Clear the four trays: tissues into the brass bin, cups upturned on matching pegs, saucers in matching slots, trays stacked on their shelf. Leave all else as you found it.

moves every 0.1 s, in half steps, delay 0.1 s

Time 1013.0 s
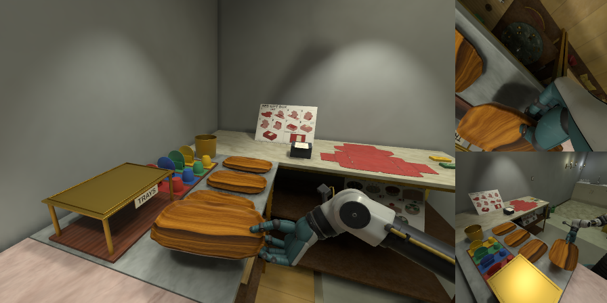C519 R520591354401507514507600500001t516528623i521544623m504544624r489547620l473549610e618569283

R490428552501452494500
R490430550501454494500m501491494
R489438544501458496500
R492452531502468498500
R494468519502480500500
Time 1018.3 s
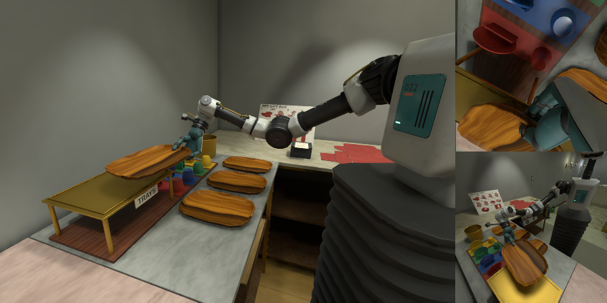C519 R453570437451513414505599513000t516527623i521542623m504542622r489547620l473549610e555547436

B506457529
R515496506 B505461526
B505464523
B505467520
B505471518
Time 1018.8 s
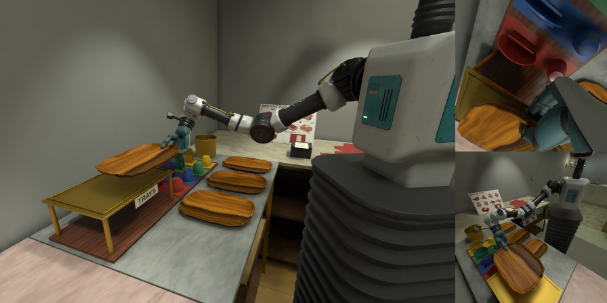C519 R442570441461514409503599513000t516527623i521542623m504542622r489547620l473549610e543547454

R506496501 B504475516
B503479513
B503484510
Ri497480487 B502489507
B501494504
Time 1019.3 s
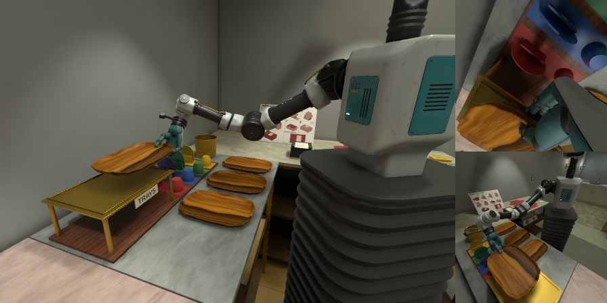C519 R435570445466513407503599513000t516527623i521542623m504542622r489547620l473549610e535547463

hold
hold
hold
hold
hold
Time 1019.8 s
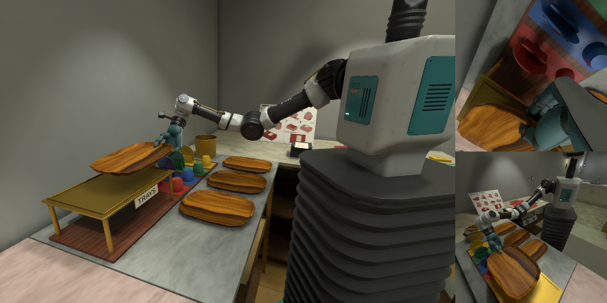C519 R435569444466513407503599513001t516527623i520542622m504542622r489547620l473549610e534547463

R504502500
R501506492
R495514478500502500500
R491520473
R491528475502502500500
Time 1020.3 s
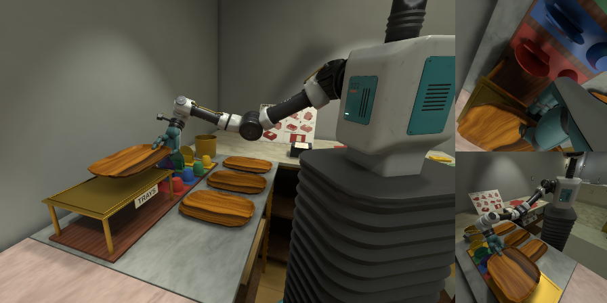C519 R433572443466514407503599514001t516527623i520542622m504542622r489547620l473549610e533546461

R496530482
R503528490
R507520495
R510512497
R512504499
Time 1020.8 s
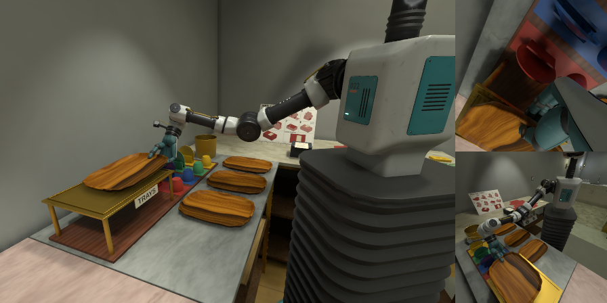C519 R430580440466515407504599515001t516527623i520542622m504542622r489547620l473549610e529546456

R512498499
hold
Ri497479487m502488491
hold
hold
R510494499500500500500t501511498i498489494m501494496
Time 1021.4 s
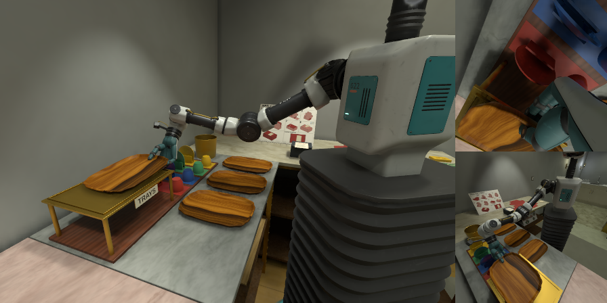C519 R431581440466515407503599515001t516527623i520542623m504542622r489547620l473549610e530546456

Rt500501500i500501500m501500500
R512492499502502500500t500498500i500502501m500502500r500502500l500502500
R514490498504502498500t500497500i500504501m500504500r500505500l500505500
R512490499504502498500t500491500i501514500m499517501r500512501l499511500
R510488497504500498500t499491501i501526500m499522502r500515501l499520500
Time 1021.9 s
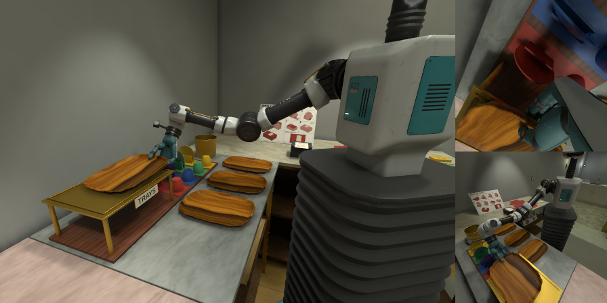C519 R431580440466518408505598517008t516523623i521546624m504547623r489551620l473552609e529546456

R510490497506500497500t499498501i500527498m500515501l500516500
R510490499506500497500t499505501m500510501r499511501
R512490500t500507500i499503501l501504500
R513490504504502498500i500496502
R516492516t500502500
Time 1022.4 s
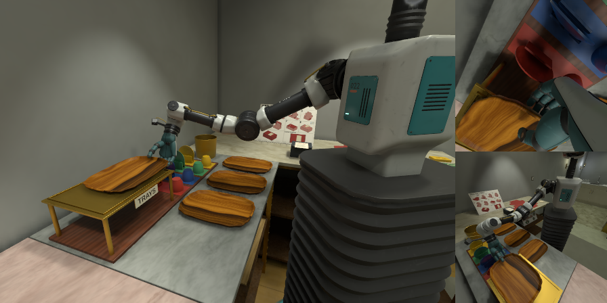C519 R431579440467522408507598521033t515523624i521573624m504569625r488569621l473571610e528545454

R522492528504500500500
R527496539
R527496541
R525496535
R519496524
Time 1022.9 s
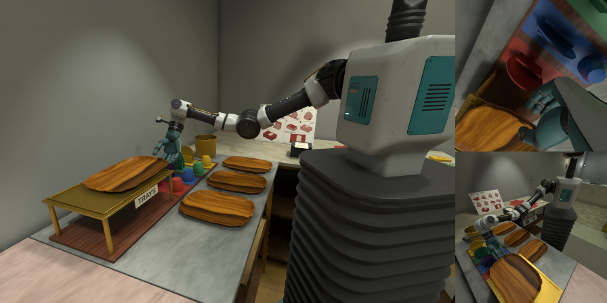C519 R434578448467524409508597523031t515524624i521570625m504569625r488570621l473571610e529544459

hold
R512496500
hold
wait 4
R509494495
R509494493
